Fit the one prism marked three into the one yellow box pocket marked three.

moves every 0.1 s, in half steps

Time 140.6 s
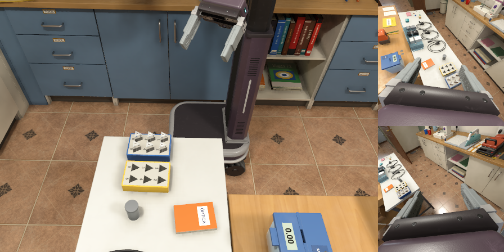C549 R422594515453549427417502555094e489511576 L505599392457555428417507555094e524505465

R500498503 L500498503500500500460
L494506503498506493460
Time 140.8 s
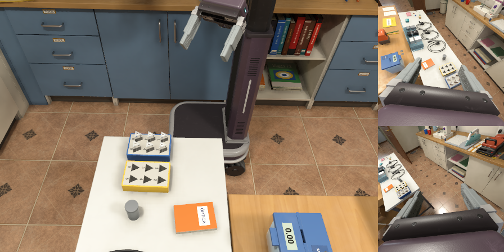C549 R422593515453549427417502555094e489511576 L505599392457555428417508556076e524505465

L487520505495518485460
L478536506492532471468
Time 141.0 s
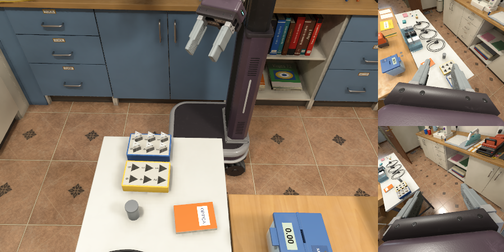C549 R422593515453549427417502555094e489511576 L503602393455557431423515562037e524506464

L466550507489544459500
L462558508489552454500
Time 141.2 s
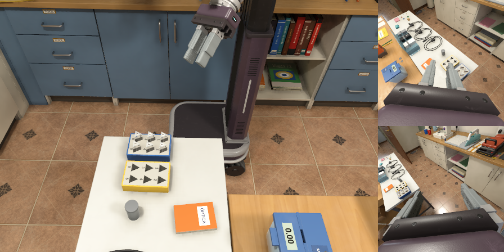C549 R422593515453549427417502555094e489511576 L500608393453561436439529573029e523509461

L461562510487556452500
L464562510486556451500
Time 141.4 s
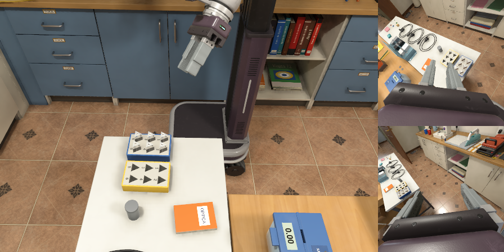C549 R422593515453549427417502555094e489511576 L495615394452567443461542582029e521513458

L464562510486554451500
L465562511487554449500
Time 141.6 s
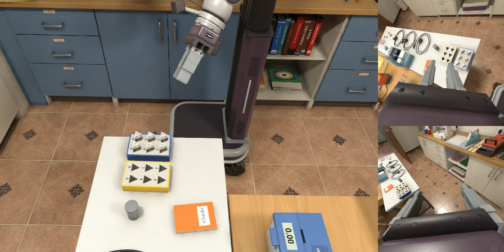C549 R422593515453549427417502555094e489511576 L492622395454572449487551585029e519516455

R500500503 L466560510488554451500
L468560508487554452500
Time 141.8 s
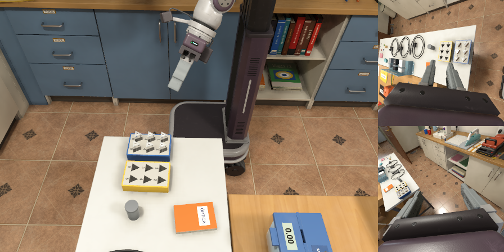C549 R422594515453549427417502555094e489511576 L488629395457578455513555582029e516520453

L468562508486554451500
L469560507486554451500
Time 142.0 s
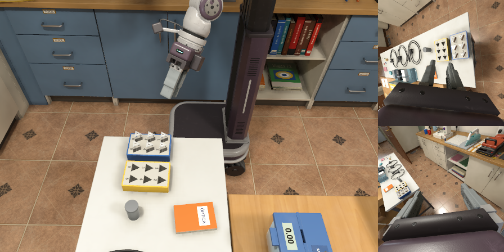C549 R422594515453549427417502555094e489511576 L485636396463583458539555574029e512525452

L469560507487552452500
L470560505486552451500
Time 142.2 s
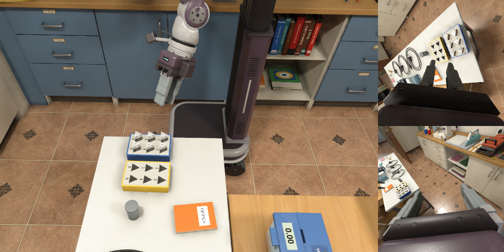C549 R422594515453549427417502555094e489511576 L481643396470587461562549561029e508530452

L470562505486554451500
L472560504486554451500
